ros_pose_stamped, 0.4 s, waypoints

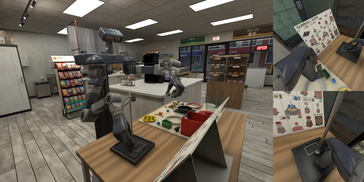R 467 -397 940, 36 20 -91, 46 -89 -2, 24, tips 16 28 125, 24 67 125, 7 66 125, -10 40 60, -22 40 55. L 583 -133 1104, -29 -30 -91, -76 65 3, 13, tips 17 -27 106, 18 -67 107, 6 -44 74, -10 -40 66, -21 -39 60. Base. Camera 769 -852 1314, -49 84 -22, 87 49 -4
right_pose: {position: {x: 0.4675, y: -0.3969, z: 0.9404}, orientation: {x: -0.951, y: -0.229, z: -0.201, w: 0.057}}
right_gripper: {position: 0.0236}
right_thumb: {thumb_x: 0.0156, thumb_y: 0.0279, thumb_z: 0.1245}
right_index: {index_x: 0.0238, index_y: 0.0673, index_z: 0.1254}
right_middle: {middle_x: 0.0066, middle_y: 0.0656, middle_z: 0.1249}
right_ring: {ring_x: -0.0098, ring_y: 0.0403, ring_z: 0.0600}
right_little: {little_x: -0.0218, little_y: 0.0405, little_z: 0.0546}
left_pose: {position: {x: 0.5830, y: -0.1334, z: 1.1040}, orientation: {x: 0.413, y: -0.885, z: 0.076, w: 0.201}}
left_gripper: {position: 0.0132}
left_thumb: {thumb_x: 0.0172, thumb_y: -0.0269, thumb_z: 0.1062}
left_index: {index_x: 0.0175, index_y: -0.0666, index_z: 0.1074}
left_middle: {middle_x: 0.0064, middle_y: -0.0438, middle_z: 0.0738}
left_ring: {ring_x: -0.0098, ring_y: -0.0403, ring_z: 0.0659}
left_little: {little_x: -0.0214, little_y: -0.0393, little_z: 0.0597}
base: {forward: 0.0000, left: 0.0000, turn_left: 0.000}

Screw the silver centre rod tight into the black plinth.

right_pose: {position: {x: 0.4700, y: -0.3997, z: 0.9410}, orientation: {x: -0.786, y: -0.580, z: -0.166, w: 0.135}}
right_gripper: {position: 0.0232}
right_thumb: {thumb_x: 0.0146, thumb_y: 0.0279, thumb_z: 0.1245}
right_index: {index_x: 0.0236, index_y: 0.0660, index_z: 0.1253}
right_middle: {middle_x: 0.0066, middle_y: 0.0659, middle_z: 0.1249}
right_ring: {ring_x: -0.0098, ring_y: 0.0400, ring_z: 0.0658}
right_little: {little_x: -0.0218, little_y: 0.0405, little_z: 0.0576}
left_pose: {position: {x: 0.5835, y: -0.1338, z: 1.1037}, orientation: {x: 0.413, y: -0.885, z: 0.076, w: 0.201}}
left_thumb: {thumb_x: 0.0178, thumb_y: -0.0261, thumb_z: 0.1069}
left_index: {index_x: 0.0175, index_y: -0.0665, index_z: 0.1073}
left_middle: {middle_x: 0.0064, middle_y: -0.0439, middle_z: 0.0735}
left_ring: {ring_x: -0.0098, ring_y: -0.0407, ring_z: 0.0654}
left_little: {little_x: -0.0212, little_y: -0.0393, little_z: 0.0597}
base: {forward: 0.0001, left: -0.0001, turn_left: 0.000}
